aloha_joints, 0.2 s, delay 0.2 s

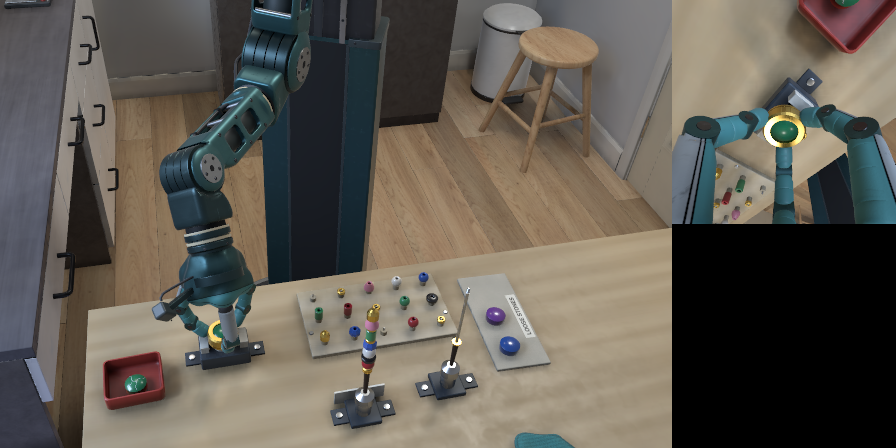R joints 10 9 81 31 -62 128, 481 -17 56, 0 0 -100, -82 -57 0, 37, tips 0 -26 152, 23 13 152, -24 14 152. Torso joints 820. Base. Camera 1094 245 835, -74 -12 -66, -19 98 3
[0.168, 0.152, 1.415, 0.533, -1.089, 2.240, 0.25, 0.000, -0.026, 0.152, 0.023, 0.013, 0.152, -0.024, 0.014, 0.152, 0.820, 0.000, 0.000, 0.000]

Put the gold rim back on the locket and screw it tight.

[0.168, 0.150, 1.429, 0.530, -1.101, 2.246, 0.27, 0.000, -0.027, 0.152, 0.025, 0.015, 0.152, -0.026, 0.015, 0.152, 0.820, 0.000, 0.000, 0.000]
